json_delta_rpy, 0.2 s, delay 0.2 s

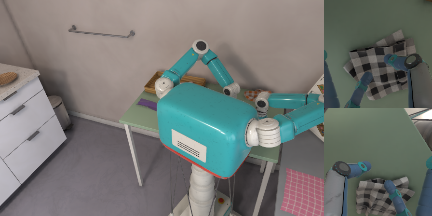R 310 -154 87, -1 -1 -100, -34 94 -1, 32, tips 0 -23 123, 96 0 109, 0 23 124, -96 0 109. L 314 26 82, 0 0 -100, 23 97 0, 29, tips 0 21 123, 96 0 108, 0 -21 123, -96 0 108. Base. Camera -735 -468 1095, 55 55 -62, 65 -75 -9

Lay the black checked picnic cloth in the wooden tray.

{"right": {"position": {"x": 0.7, "y": -4.5, "z": -0.2}, "rotation": {"roll": 0.0, "pitch": 0.0, "yaw": -0.7}}, "left": {"position": {"x": -3.2, "y": -2.8, "z": -1.2}, "rotation": {"roll": 0.0, "pitch": 0.0, "yaw": -5.0}}}
